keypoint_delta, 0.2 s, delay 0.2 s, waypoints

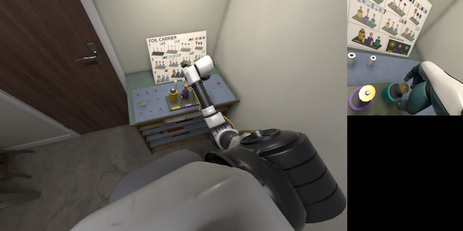R 158 535 562, 0 100 0, 34 0 94, 28, tips 15 18 124, 14 78 125, 6 44 74, -10 40 66, -21 39 60. Base. Camera 672, 0 86 52, 100 0 0

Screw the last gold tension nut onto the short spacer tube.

R501499504500501505497500496t500500500i501497500m501499500r500500499l500500499 B500500500
